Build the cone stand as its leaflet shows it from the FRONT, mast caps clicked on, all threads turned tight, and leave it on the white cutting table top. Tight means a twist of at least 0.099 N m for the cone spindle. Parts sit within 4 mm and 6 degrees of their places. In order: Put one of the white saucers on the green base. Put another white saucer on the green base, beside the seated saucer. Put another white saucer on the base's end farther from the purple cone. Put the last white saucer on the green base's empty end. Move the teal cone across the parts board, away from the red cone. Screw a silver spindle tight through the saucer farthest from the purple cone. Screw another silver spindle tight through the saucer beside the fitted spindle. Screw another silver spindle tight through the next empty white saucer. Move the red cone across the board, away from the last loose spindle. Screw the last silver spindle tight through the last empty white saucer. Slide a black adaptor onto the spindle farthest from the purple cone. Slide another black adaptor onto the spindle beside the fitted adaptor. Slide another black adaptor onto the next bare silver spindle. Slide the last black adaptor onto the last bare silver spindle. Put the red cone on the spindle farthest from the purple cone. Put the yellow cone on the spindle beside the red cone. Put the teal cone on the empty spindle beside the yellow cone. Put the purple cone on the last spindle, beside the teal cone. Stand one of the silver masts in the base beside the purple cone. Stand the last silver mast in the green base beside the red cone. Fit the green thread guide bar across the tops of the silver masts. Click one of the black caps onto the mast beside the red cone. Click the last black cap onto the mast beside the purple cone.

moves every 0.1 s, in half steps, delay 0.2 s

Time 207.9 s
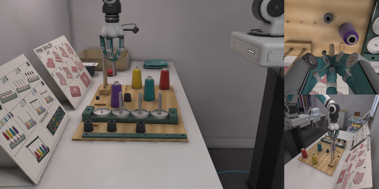C521 R466561525500600500434500425008t500489647i511496646m507510647r493510647l489496647e556450519

R486518425500436500500
R487542421498434500500
R485556418498432500500
R485558420500432502500
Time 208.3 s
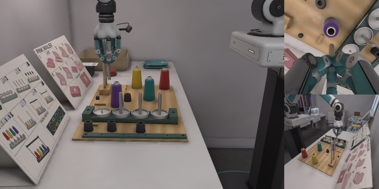C521 R463565510501600500471501404008t500489647i511496646m507510647r493510647l489496647e552454512

R488560427500438502500
R490558436500446500500
R494552452498460500500
R497546471498474502500
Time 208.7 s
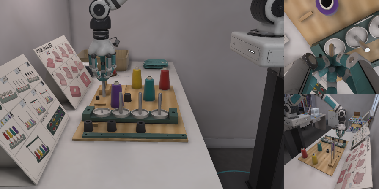C521 R459580493501600501521501402008t500489647i511496646m507510647r493510647l489496647e546463504

R500526488500488502500
R500506498
hold
hold
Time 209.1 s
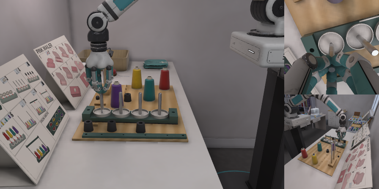C521 R459585490500600501529501404008t500489647i511496646m507510647r493510647l489496647e544467502

hold
hold
hold
R503496505
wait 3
R500498500
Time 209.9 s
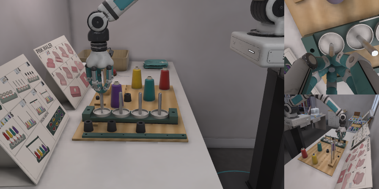C521 R459585490500600501529501404008t500489647i511496646m507510647r493510647l489496647e544467502

R500500498
R500502498
hold
R502502500r510486489l515506490
R502504502
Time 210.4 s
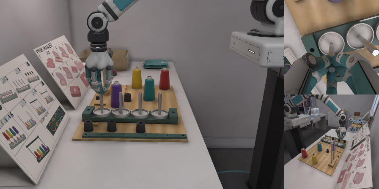C521 R459586490500600501529501404008t500489647i511496646m507510647r493510647l489496647e544468502

R502508502
R501508504
R503508505
R503506505
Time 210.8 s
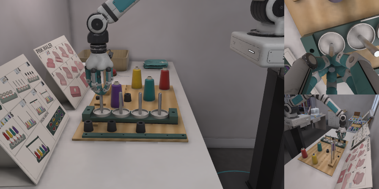C521 R459588490500600501529501404008t500489647i511496646m507510647r493510647l489496647e543469502

R502504502
hold
hold
R502500502500542500500
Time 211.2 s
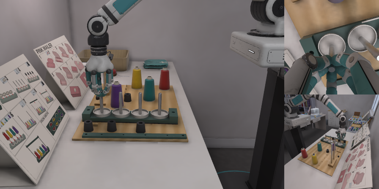C521 R459589490500600501529501404008t500488647i511496646m507509647r493509647l489496647e543469502

R502500502500586500500
R502500502500602500500
R502500500500602502500
R502500500500604502500
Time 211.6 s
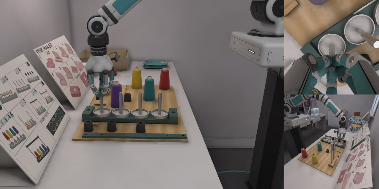C521 R459589490500600501480501402007t500488647i511496646m507509647r493509646l489496647e543469502

R502500500498604500500
R502500502498604500500
R502500502500604500500
R502500500500604500500i487505492m489486489r509487490l515505491
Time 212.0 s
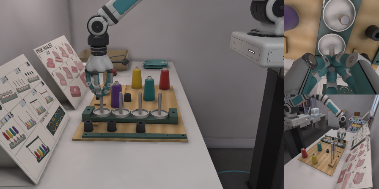C521 R459589490500600500417500444007t500488647i511496646m507509647r493509646l489496647e543469502

R502500500500604500500
R502500500500604500500
R502500500500604502500
R502500502500604502500
